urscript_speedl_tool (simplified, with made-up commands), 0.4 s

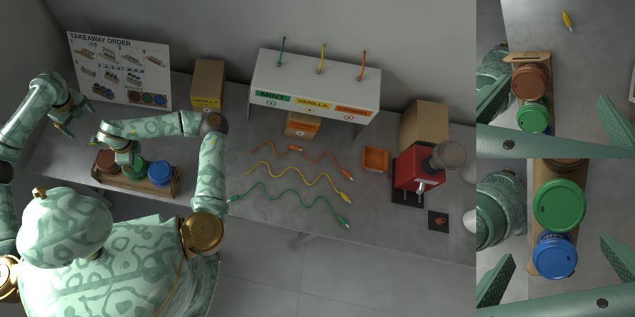R -349 1042 412, -1 100 1, -9 -1 100, 101. L -527 984 524, 0 100 0, 46 0 89, 101. Base. Camera 1277, 1 93 37, 100 -1 0

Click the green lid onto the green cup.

right: speedl(in_tool([-0.038, -0.017, -0.061, 0.00, 0.00, 0.00]), a=5)
right: rq_move(20)
left: speedl(in_tool([0.000, 0.001, 0.001, 0.00, 0.00, 0.00]), a=5)
left: rq_move(20)
set_base([0.000, 0.000, 0.000])
